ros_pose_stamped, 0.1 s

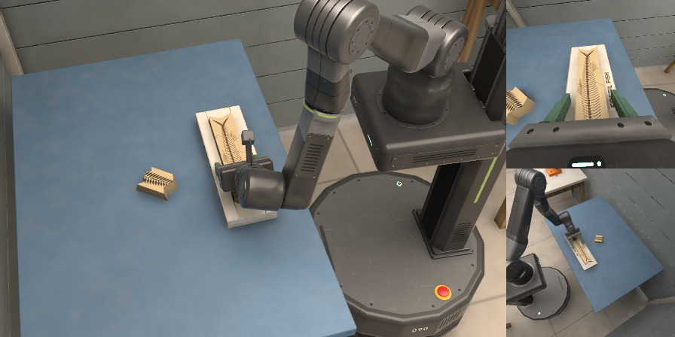R 484 79 46, 8 -80 -59, -100 -10 0, 76. Base. Camera 604 971 1112, -11 -63 -77, -99 17 1
pose: {position: {x: 0.4836, y: 0.0786, z: 0.0464}, orientation: {x: 0.661, y: -0.599, z: 0.335, w: 0.305}}
gripper: {position: 0.0762}
base: {forward: 0.0000, left: 0.0000, turn_left: 0.000}

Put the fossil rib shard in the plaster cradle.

pose: {position: {x: 0.4830, y: 0.0827, z: 0.0667}, orientation: {x: 0.660, y: -0.599, z: 0.335, w: 0.305}}
